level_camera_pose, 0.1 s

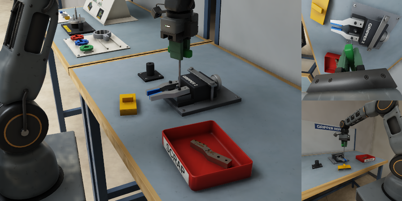R 67 343 934, 0 100 0, 68 0 73, 15. Base. Camera 509, -2 46 89, 100 3 0
R517586484500600500568500573015 B500500500

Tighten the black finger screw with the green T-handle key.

R517586484500600500523500597000
